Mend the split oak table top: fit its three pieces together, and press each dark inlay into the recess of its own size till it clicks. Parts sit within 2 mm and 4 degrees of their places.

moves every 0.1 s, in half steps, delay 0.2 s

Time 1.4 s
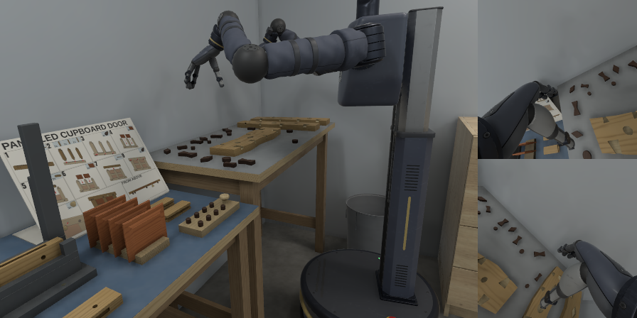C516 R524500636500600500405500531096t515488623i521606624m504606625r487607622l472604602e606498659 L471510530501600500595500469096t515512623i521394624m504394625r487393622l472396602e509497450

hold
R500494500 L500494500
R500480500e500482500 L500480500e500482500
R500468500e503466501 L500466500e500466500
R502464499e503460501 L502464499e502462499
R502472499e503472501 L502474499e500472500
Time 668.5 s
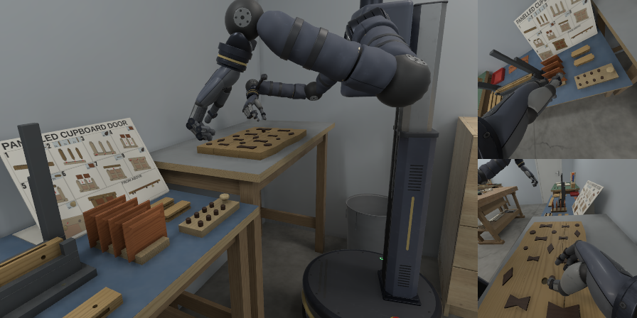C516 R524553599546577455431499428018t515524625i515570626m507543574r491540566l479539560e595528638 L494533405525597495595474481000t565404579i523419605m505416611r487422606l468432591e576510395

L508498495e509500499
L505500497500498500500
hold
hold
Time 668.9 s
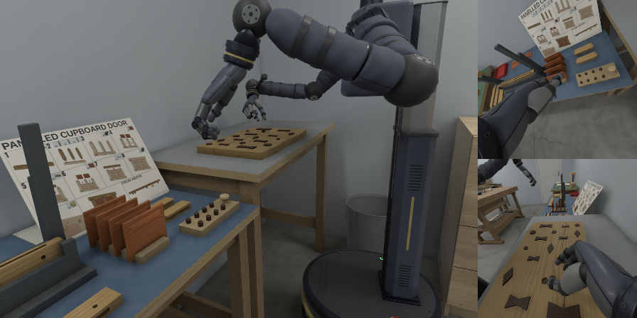C516 R524553599546577455431499428018t515524625i515570626m507543574r491540566l479539560e595528638 L497533403525597496596474486000t565404579i523419605m505416611r487422606l468432591e579510394

Rm500499500 L500498500
Rm500500501
hold
Rm500500501
Rm500500501
Rm500500501
Rm500500501
Rm500500501
Rm500500501
Rm500500501
Rm500500501
Rm500500501
Rm500500501
Rm500500501 Li499509505r500509505l498505503
Rm500500501 Li500509505r499509505l497508504
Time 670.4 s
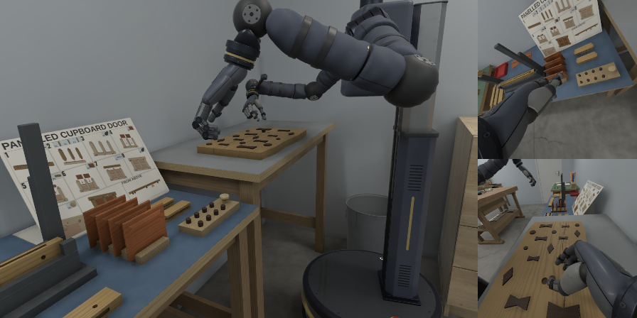C516 R524553599546577455431499428018t515524625i515570626m507542577r491540566l479539560e595528638 L497533403525597496596474486000t565404579i523419605m505416611r487422606l468432591e580510394

Rm500500501 Li501512500r500515494l501513494
Rm500500501 Li500516492r501517492l503513493
Rm500500501 Li499515492r501515491l504511492
Rm500500501 Li498514490r502513489l504509491
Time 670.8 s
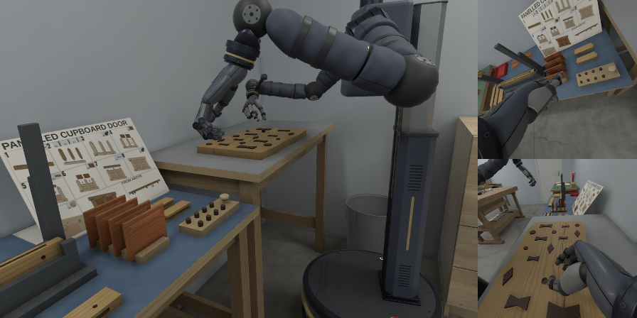C516 R524553599546577455431499428018t515524625i515570626m507542578r491540566l479539560e595528638 L497533403525597496596474486000t565404579i523429609m505416611r486433608l466441592e580510394

Rm500500501 Li499512489r502512488l504508491
Rm500500501 Li499511489r501510488l503507490
Rm500500501 Li499509488r501508487l502506490
Rm500500501 Li499507487r501507487l502505489
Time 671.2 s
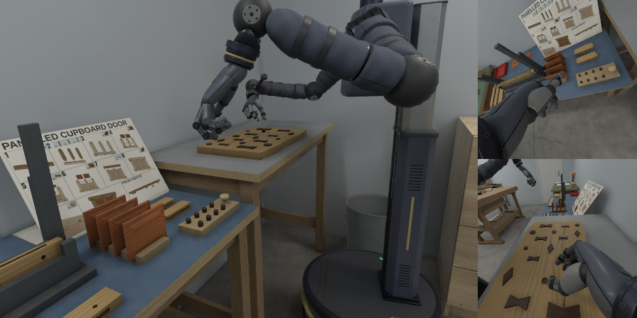C516 R524553599546577455431499428017t515524625i515570626m507542579r491540566l479539560e595528638 L497533403525597496596474486000t565404579i521449595m505416611r489452593l472454580e580510394

Rm500500501 Li499506487r501505487l502503490
Rm500500501 Li499504487r501504487l502502490
Rm500500501 Li500502488r500502487l501501490
Rm498507513 Li500500491r500501488l501501492
